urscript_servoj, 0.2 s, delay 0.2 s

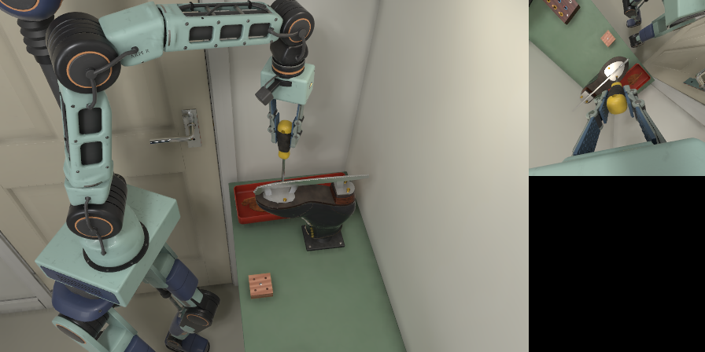R joints -25 7 21 95 -3 78 137, 334 298 1198, 0 0 -100, -100 -1 0, 32. Torso joints 389. Base. Camera 539 -384 1891, -23 61 -76, 94 35 0
servoj([-0.4427, 0.1253, 0.3725, 1.6610, -0.0510, 1.3638, 2.3870])
rq_move(197)
set_torso([0.389])
set_base([0.000, 0.000, 0.0000])

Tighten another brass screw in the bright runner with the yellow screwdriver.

servoj([-0.3933, 0.1293, 0.4285, 1.6573, -0.0596, 1.3688, 1.5458])
rq_move(255)
